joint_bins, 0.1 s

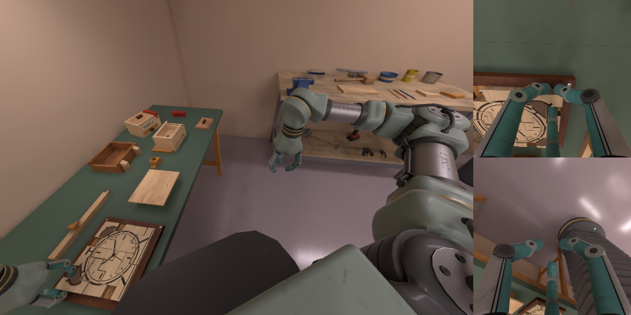R joints 94 68 -91 119 -124 111 37, 405 -346 171, 0 0 -100, -93 37 0, 39, tips 0 -25 146, 20 11 147, -30 17 147. L joints 70 80 -92 121 -128 83 110, 345 399 33, 2 -5 -100, -2 100 -5, 22, tips 0 13 146, 11 -5 147, -28 -15 148. Torso joints 349. Base. Camera 100 -32 607, 66 -28 -70, -39 -92 0

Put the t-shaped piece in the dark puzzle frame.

128 128 128 128 128 128 128 69 128 128 128 128 128 128 128 128 128 128 128 128 128 128 128 128 12 128 132 128 133 127 129 122 124 129 128 128 128 128
